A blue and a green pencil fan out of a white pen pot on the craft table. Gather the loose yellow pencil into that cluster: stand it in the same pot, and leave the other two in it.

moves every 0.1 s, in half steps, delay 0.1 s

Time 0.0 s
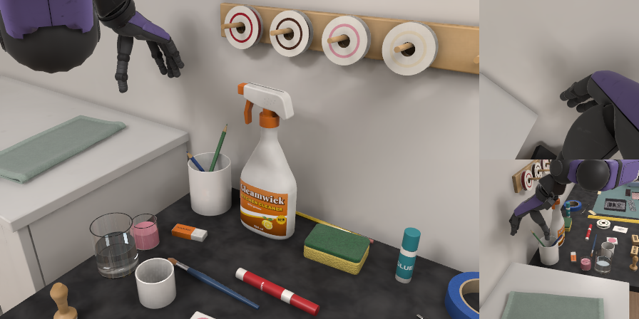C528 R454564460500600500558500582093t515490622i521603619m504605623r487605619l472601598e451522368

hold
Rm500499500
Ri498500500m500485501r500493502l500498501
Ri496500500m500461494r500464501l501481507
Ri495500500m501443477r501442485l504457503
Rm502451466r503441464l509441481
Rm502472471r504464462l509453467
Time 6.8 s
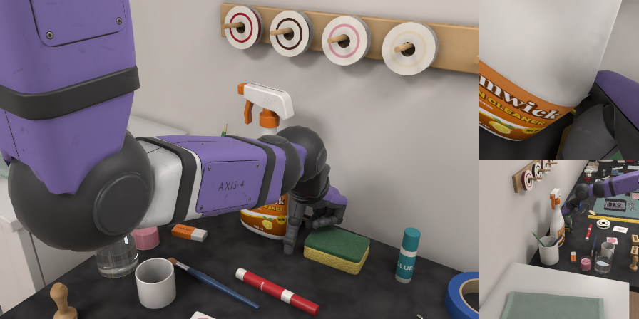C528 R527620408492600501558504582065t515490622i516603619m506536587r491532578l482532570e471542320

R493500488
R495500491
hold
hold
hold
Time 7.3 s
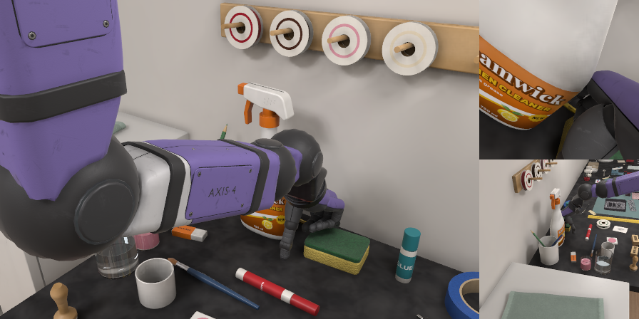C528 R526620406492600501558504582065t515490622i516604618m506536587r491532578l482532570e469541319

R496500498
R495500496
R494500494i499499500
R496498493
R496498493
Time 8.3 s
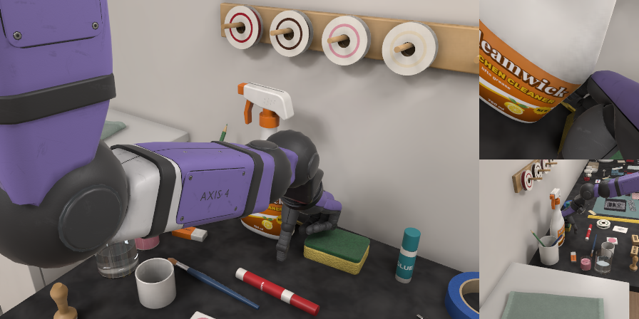C528 R524619404492600501558504582065t515490622i516603618m506536587r491532578l482532570e468541317

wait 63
R500494500t500504500i499493501
R500488500t500512500i499482495
R500486500t500512500i501477486
R501488502t500510499i501483487
R503490505499500498500t500510492i502488491
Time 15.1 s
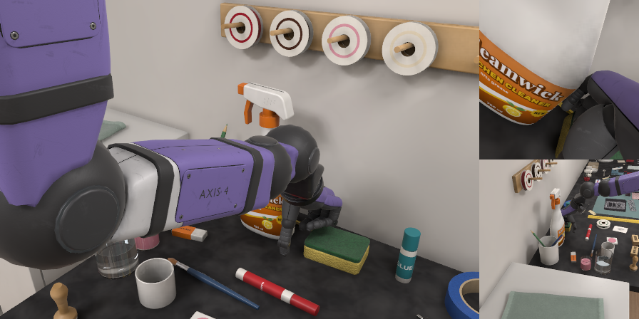C528 R524617404492600500558504582040t515503622i516579608m506536587r491532578l482532570e467541316

R505494509t500511486i501490497
R506498510501502497500t501511486i501490499
R508500509t501511490i500495500
R506500510t501511495i500495500
R507500512t501511497i501496499
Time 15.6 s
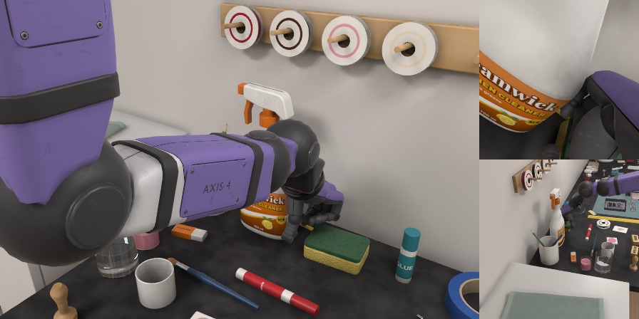C528 R526616407493600501558504581016t517521605i517568605m506536587r491532578l482532570e469541318

R508500514501502497500t501509499i500498500
R510500513t500504498i501493497m500500498r500499498l501500499
R510500513t500499500i500498500m500501500r500499500l501500500
R510500513501502497500t500501500
R508500514t501503501m500500501l500500501
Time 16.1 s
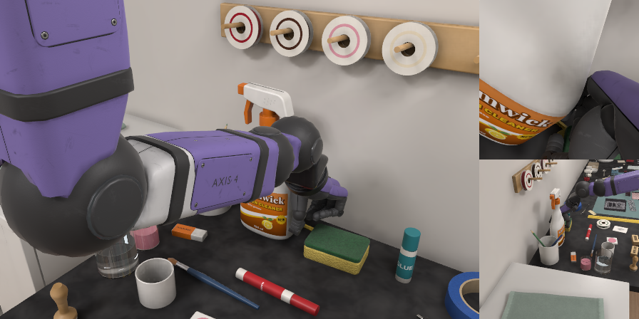C528 R528616410495600501560502580007t517528604i518563604m506537586r492531578l482532570e471542320

R508502514t501506498i501494497m500499499r500500498l501500499
R510502513502500499500t502513494i503487492m500498496r500499496l501499496
R509502511t499500500i500502501m500500501r500501500l500500501
R508502509501502497500t499496502m500501502r500501501
R509502511t499494503
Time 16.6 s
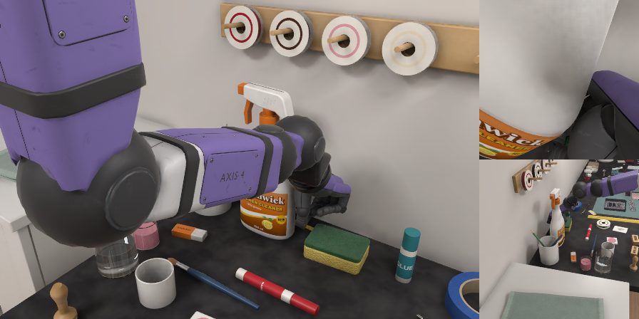C528 R531616413496600502560501580000t518534603i519561604m506536586r492531578l482532570e473542323

R505504509i499503501
R506504506
hold
R501502502
hold
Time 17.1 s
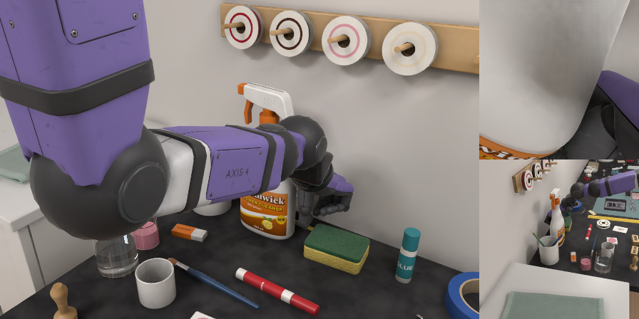C528 R532617414497600502561500580003t518532604i518564605m506536587r492532578l481532571e474542324

hold
hold
R501508502
R501516502502502499500
R499518503
R498518501501502502500
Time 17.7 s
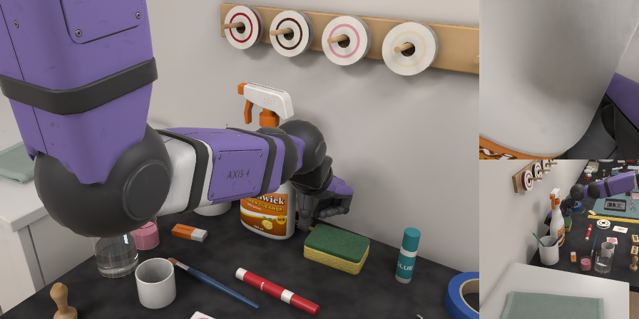C528 R532620415497600502561500579003t518532604i518564605m506536587r492532578l481532571e474542325

R501516502
R501516502
R500514500
R500510500502500499500
R500508500
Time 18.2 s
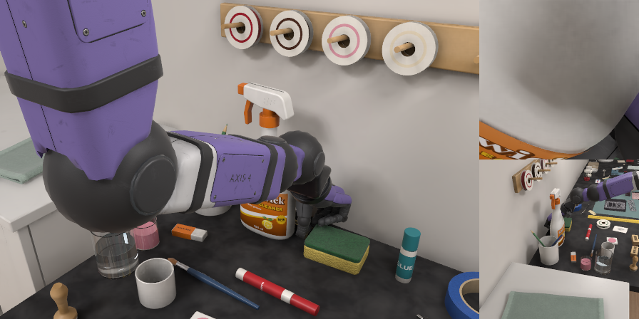C528 R532623415497600503562500579003t518532604i518564605m506536587r492532578l481532571e475541327

R500508500
R501506502
R500506500
hold
Rr499499501
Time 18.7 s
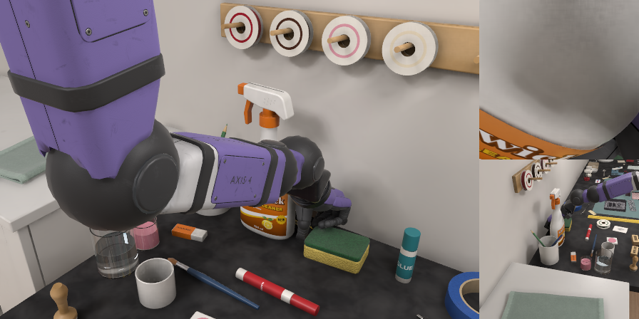C528 R532625415497600503562499579003t518532604i518564604m506536587r492532578l481532571e476541327

hold
hold
hold
R499504498t500505500i501496499
hold
R499504498i500496500r500501500
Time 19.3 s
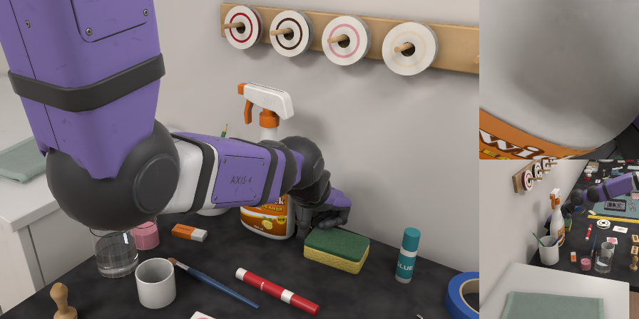C528 R532625415497600503562499579000t517534604i519562604m506536587r491531578l481532571e476541327

Ri500496500
Rt500501500i500496499
Rt500502500i501496499
Rt500503501i501496499
Ri500498500
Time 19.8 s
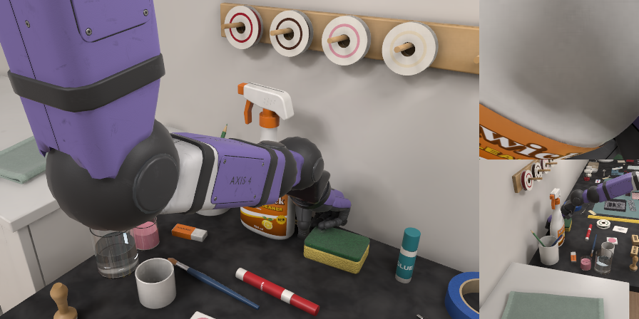C528 R532625415497600503562499579000t518538603i519556603m506536587r491532577l481532571e476541327

Rt500501499i500498499m500499499r500499499l501500499
Rt501504498i501496498m500498496r501499496l502500497
Ri501496497m500498496l502500496
Rm500498496r500499496l502500496
Ri500496498m500498496r500499496l502500496
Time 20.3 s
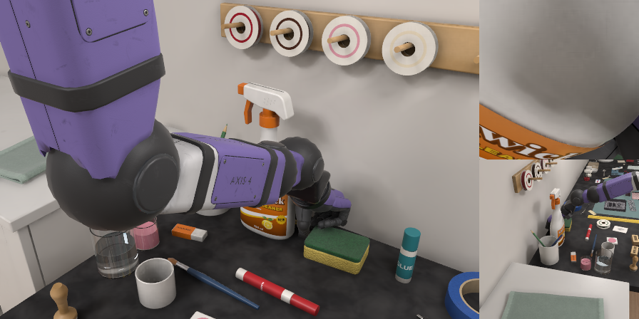C528 R532625415497600503562499579000t518539603i520554603m506535583r492531574l482532567e476541327

Rm500498496r500499496l501500496
Rm500499496r500499496l501499496
Rm500499496r500499496l501500496
R500494500t500504498m500499496r500499496
R499486498
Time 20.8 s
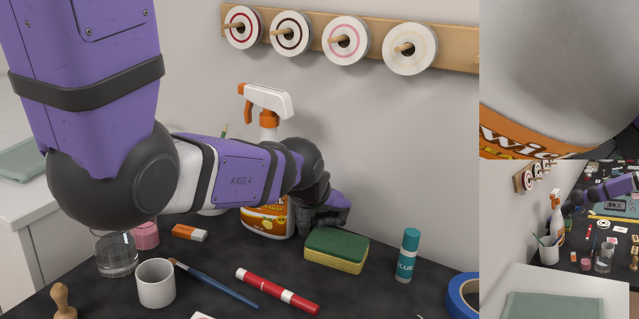C528 R532625415497600503562499579000t518539603i520554603m507532577r492529568l483531560e475541327

R500480500m500500497r500500497
R502478499
R502472499
R502468499
R503464498
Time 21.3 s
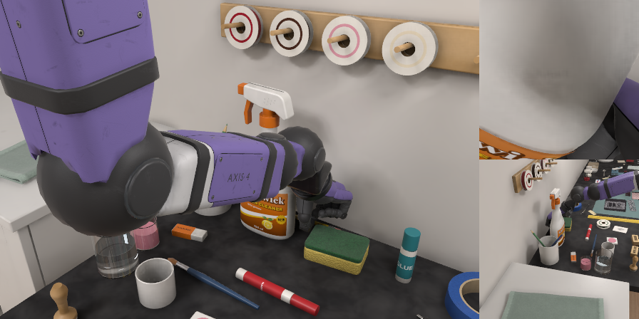C528 R532619415497600503562499579000t518539604i520554603m507532574r492529566l483531559e474542325

R509462495
R517464485
R525468480
R535472474
R542474469
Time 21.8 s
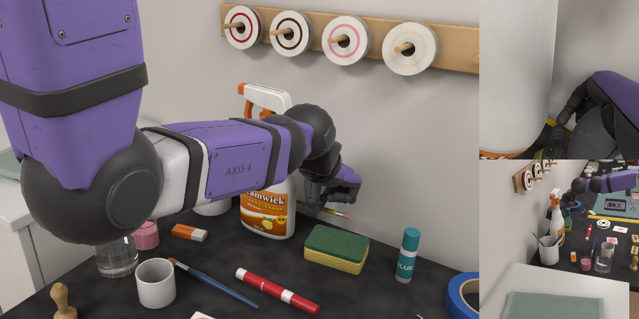C528 R536610412497600504562499579000t518539604i520554603m507532574r492529566l483531559e473542323

R542480469
R537484473m500500499
R526488482
R518494487
R506498494
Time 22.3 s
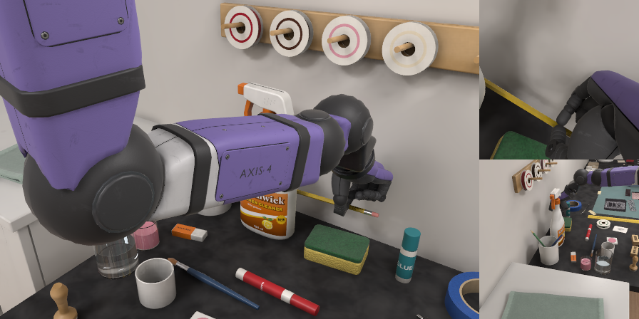C528 R545606405497600504561499579000t518539604i520554603m507532573r492529566l483531559e473542323

hold
hold
hold
R509494492498498492500
R517486485495496484500
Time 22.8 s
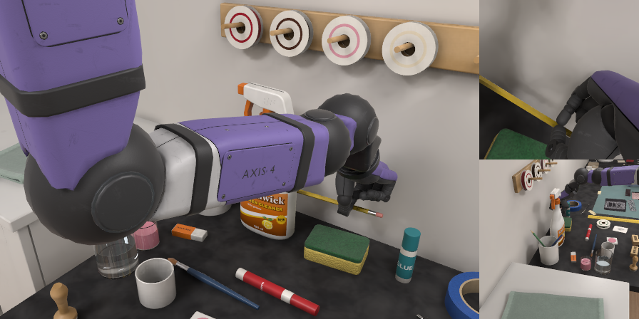C528 R546605404498600503561499579000t518539604i520554603m507532573r492529566l483531559e473542323

R522478475494494478500
R523472472492492472500
R521472469490492469500
R514472470490492469500
R508474471490490469500
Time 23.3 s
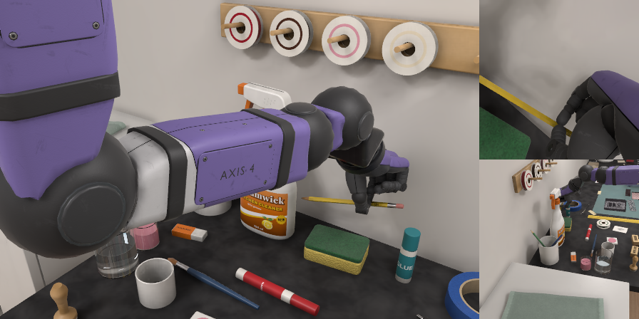C528 R552599397522597496555491583000t518539604i520554603m507532573r492529566l483531559e467541318

R498474473490488469500
R485478476490488469500
R476478480490488469500
R465478484490484469500
R455478488490482469500
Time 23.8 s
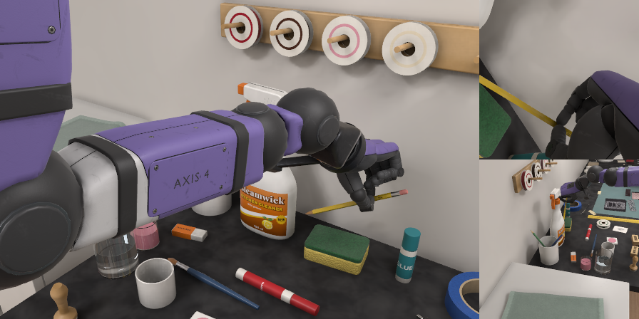C528 R548592391548587492541485590000t518539604i520554603m507532573r492529566l483531559e461540308

R443478488492480467500
R435478490492478467500
R430478493491476470500
R430474501491476470500
R430474505492476472500
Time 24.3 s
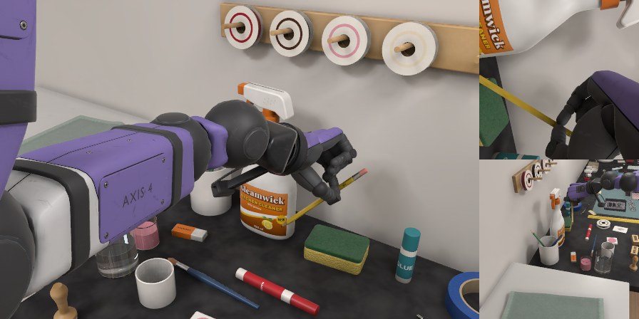C528 R533585389571570498518485597000t518539604i520554603m507532573r492529566l483531559e465535290

R433474509493476474500
R436474514493478474500
R436472518493478474500
R431470526495476473500
R425468534495474473500
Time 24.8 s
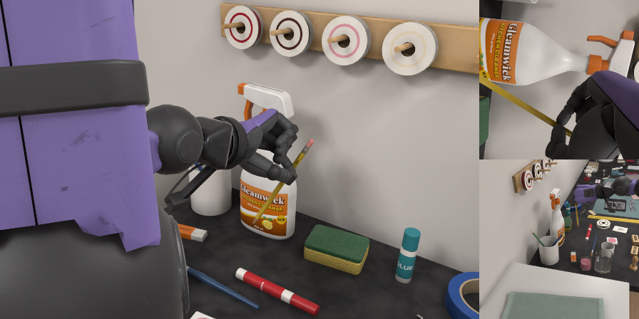C528 R517577394585551511494489599000t518539604i520554603m507532573r492529566l483531559e486534289

R419464545494476471500
R417460556495478468500
R418460569495480468500
R427460580493482469500
R438462590492486472500
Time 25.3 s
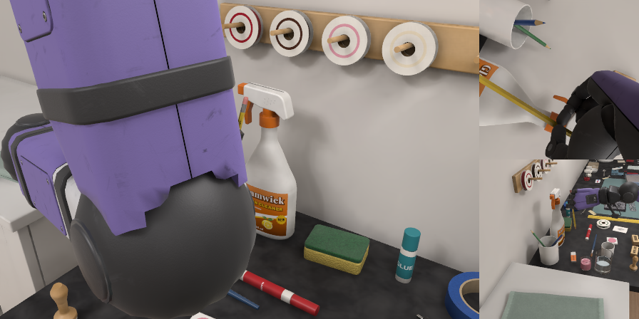C528 R497566410592528526473499596000t518539604i520554603m507532573r492529566l483531559e487539306

R450468599494488475500
R457478606495490480500
R462490610492490484500
R463500607491490489500
R467508595492492495500
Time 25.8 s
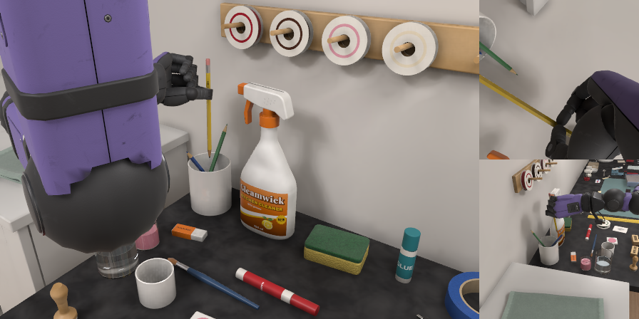C528 R487561437593514533465511593000t518539604i520554603m507532573r492529566l483531559e472542325

R473512578494492499500
R479512557494494499500
R487510536496496500500
hold
R498502504
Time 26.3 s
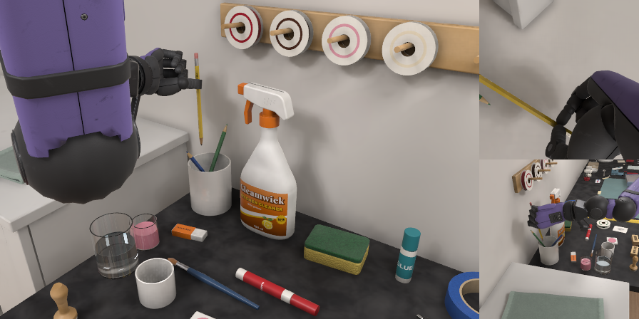C528 R482564451592514536462515591000t518539604i520554603m507532573r492529566l483531559e466540336

hold
hold
R501518494
R504538491
R504552488
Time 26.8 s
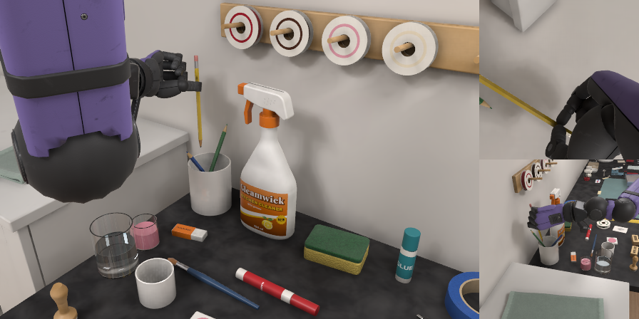C528 R482567450592514536462515591000t518539604i520554603m507532573r492529566l483531559e466541335

R501554490
R499562491
R499566491
R500562493
R500556493
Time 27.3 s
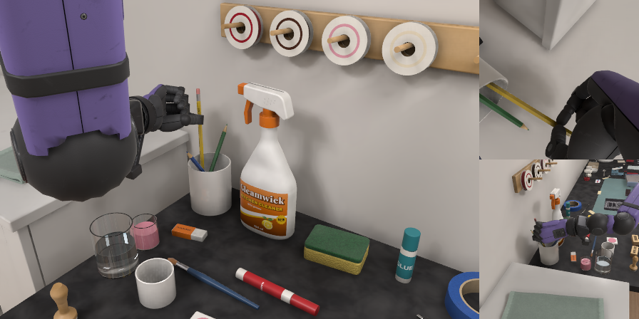C528 R482583447592514536462514591000t518539604i520554603m507532573r492529566l483531559e465540337

R500546493
R501536494
R501528494
R501520497
R499512498
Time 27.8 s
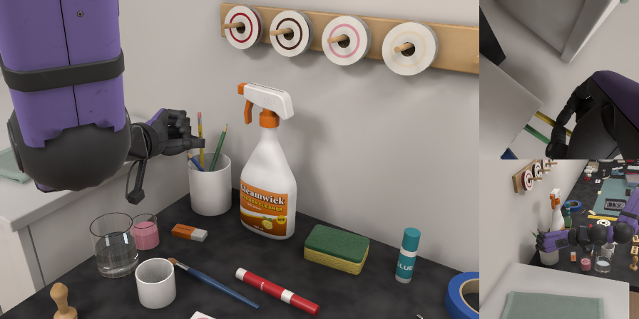C528 R482592446592514536462515591000t518539604i520554603m507532573r492529566l483531559e463540339

hold
hold
hold
Rt500502499i500498499
R499500503t501500500i500499500r500500499l501500500
R500500504t500498500i500501500r500501500l501500500
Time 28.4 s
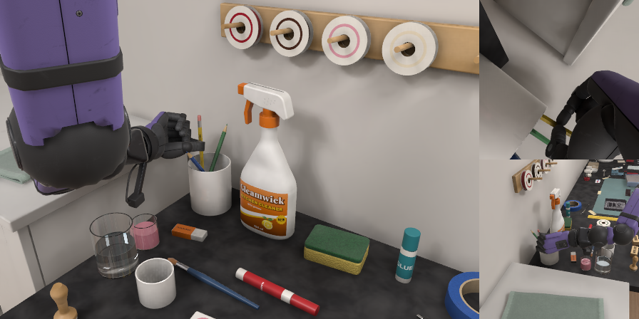C528 R482592446592514536462515591000t518539604i520554603m507532573r492529566l483531559e463540340

R500498504t500497500i500503500r499500500l500500501
R499486503t499496500i499504501r500499500l500500501
R495474503t500493501i498509502m500501503r500500502l500500502
R485462502t500491500i498512502r500502505l500500505
R475456501t500494500i499509501m500503510r499501506l500500504
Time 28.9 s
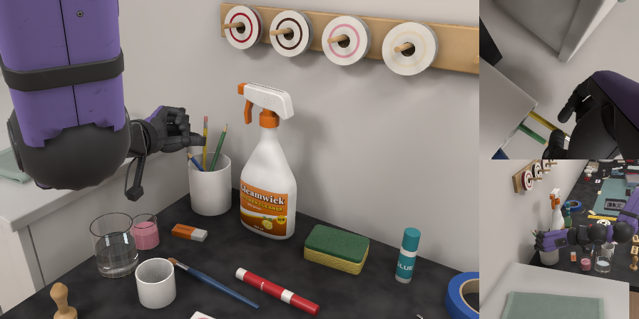C528 R481588447592514536462515591003t517530604i518563605m507533575r492529569l483531561e463540339

R460452499r499502505l500500506
R443452495m500502507r499501503l500500505
R421458490m500501504r500501503l500500505
R409464485r500500502
R410474483m499501502r500500502l500501502
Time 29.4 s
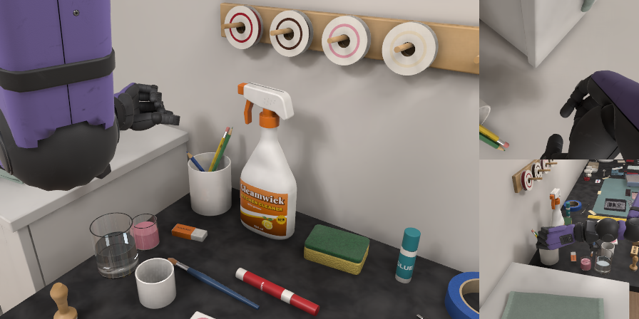C528 R465577445592514537461514591009t517528604i518568605m507536585r492531576l482531568e458539340

R422482484r500500502l500501502
R443488488
R461492494l500501502
R479496496
hold
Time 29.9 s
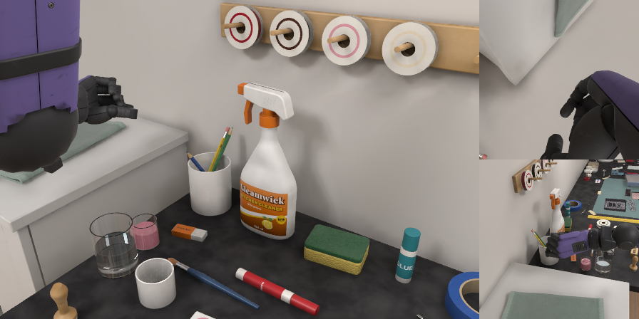C528 R451574443592514536462514591009t517528604i518568605m506536586r492531578l482532570e450537343

hold
hold
hold
hold
hold
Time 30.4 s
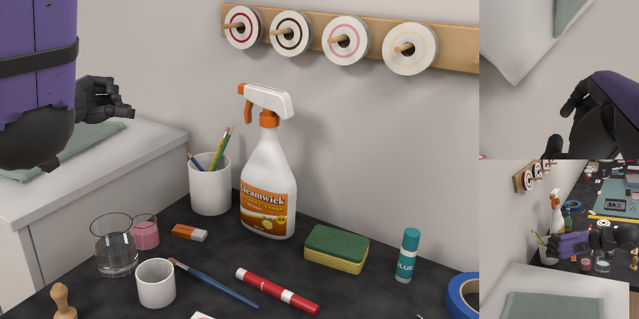C528 R451574443592514536462515591009t517528604i518568605m506536586r492531579l482532570e450537343

hold
hold
hold
hold
hold
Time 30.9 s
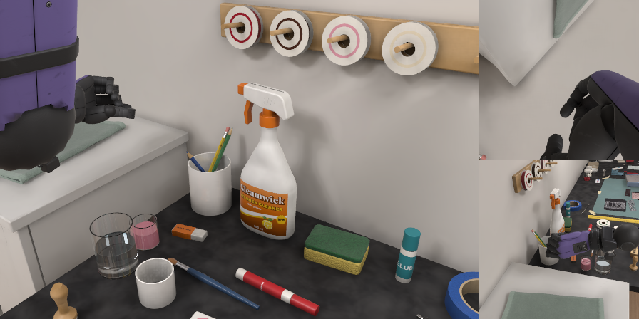C528 R451574443592514536462515591009t517528604i518568605m506536586r492531579l482532570e450537343

done
